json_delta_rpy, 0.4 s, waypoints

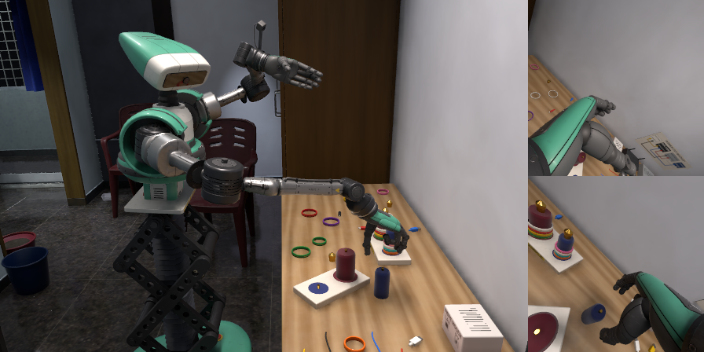R 660 -302 151, 1 0 -100, 98 20 1, 74, tips 15 2 124, 24 91 125, 6 91 126, -10 41 66, -22 39 60. L 454 -63 612, 50 -84 -20, -80 -54 26, 96, tips 15 12 123, 21 -106 124, 4 -106 125, -13 -107 122, -28 -104 102. Base. Camera 397 -1356 742, -5 94 -33, 100 4 -4

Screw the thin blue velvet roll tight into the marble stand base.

{"right": {"position": {"x": 1.8, "y": 0.2, "z": -8.2}, "rotation": {"roll": 0.1, "pitch": 0.1, "yaw": -0.2}, "grip": 0.73, "thumb": {"thumb_x": 0.0, "thumb_y": 4.0, "thumb_z": 0.0}, "index": {"index_x": 0.0, "index_y": -3.0, "index_z": 0.0}, "middle": {"middle_x": 0.0, "middle_y": -2.0, "middle_z": 0.0}, "ring": {"ring_x": 0.0, "ring_y": 0.1, "ring_z": -0.7}, "little": {"little_x": 0.2, "little_y": 0.0, "little_z": 0.1}}, "left": {"position": {"x": 4.5, "y": -0.1, "z": -1.7}, "rotation": {"roll": 0.0, "pitch": 0.2, "yaw": 0.1}, "thumb": {"thumb_x": 0.0, "thumb_y": -0.1, "thumb_z": 0.0}}, "base": {"forward": 1.0, "left": -0.1, "turn_left": 0.0}}
